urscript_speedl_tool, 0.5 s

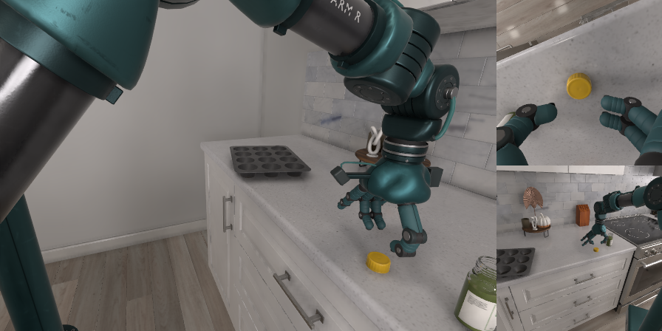R 243 259 380, 0 100 0, -6 0 100, 47, tips 0 -34 130, 35 103 129, 12 31 130, -12 31 130, -35 103 129. Camera 319, 1 32 95, 100 -2 0

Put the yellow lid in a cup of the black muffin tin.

speedl(in_tool([0.001, 0.002, 0.064, 0.00, 0.00, 0.00]), a=5)
rq_move(159)
set_thumb([0.000, 0.000, 0.000])
set_index([0.000, 0.000, 0.000])
set_middle([0.000, 0.003, 0.001])
set_ring([0.000, 0.003, 0.001])
set_little([0.000, 0.000, 0.000])
